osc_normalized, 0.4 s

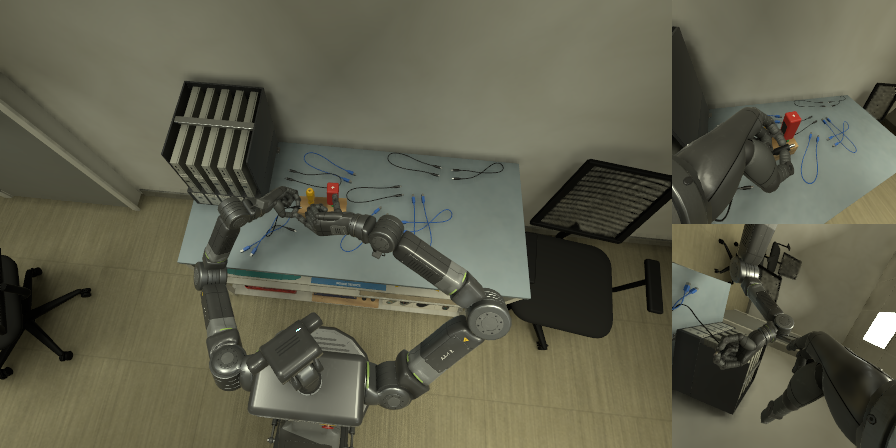R 483 30 460, 78 51 -37, -55 84 0, 72, tips 15 -12 123, 16 106 124, 6 44 74, -10 40 66, -22 39 60. L 542 98 294, -9 -73 -67, -99 9 4, 0, tips 17 -35 106, 19 -55 108, 7 -45 63, -10 -42 56, -22 -42 51. Base. Camera 99 -58 1354, 35 3 -93, 10 -99 1

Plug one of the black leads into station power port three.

[0.000, 0.000, 0.000, 0.000, 0.000, 0.000, -0.49, 0.000, 0.000, 0.000, 0.000, 0.000, 0.000, 0.000, 0.000, 0.000, 0.000, 0.000, 0.000, 0.000, 0.000, 0.000, 0.022, -0.012, 0.594, -0.241, 0.060, 0.036, 0.99, 0.000, 0.000, 0.000, 0.000, 0.000, 0.000, 0.000, 0.000, 0.000, 0.000, 0.000, 0.000, 0.000, 0.000, 0.000, 0.000, 0.000, 0.000]
